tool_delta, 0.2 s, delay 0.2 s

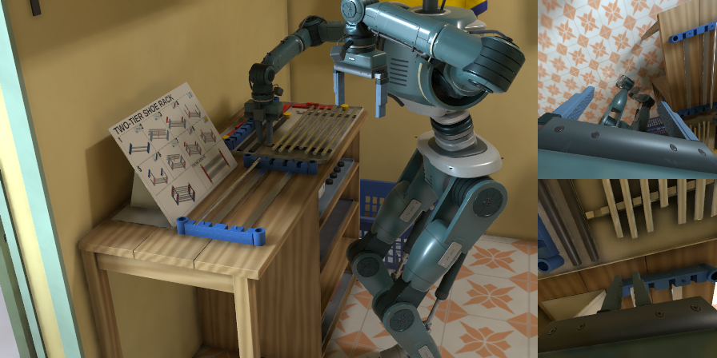R -49 707 1832, -1 100 0, 93 1 -36, 19. L 174 432 1294, 1 100 0, -62 0 78, 110. Base. Camera 784, -2 42 91, 100 5 0

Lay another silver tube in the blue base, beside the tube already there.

R598500502499501499500 L500500500 B500500500
